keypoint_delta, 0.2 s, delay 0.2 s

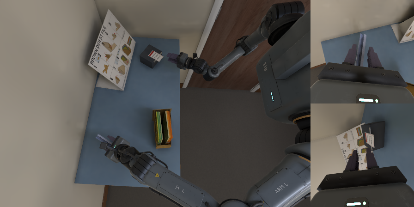R 114 864 671, -79 31 53, 25 95 -17, 26. L -201 782 121, -63 67 39, 52 0 85, 36. Base. Camera 1828, 2 93 38, 100 -2 0

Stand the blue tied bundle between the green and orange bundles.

R500500500 L497505501499500501499500501
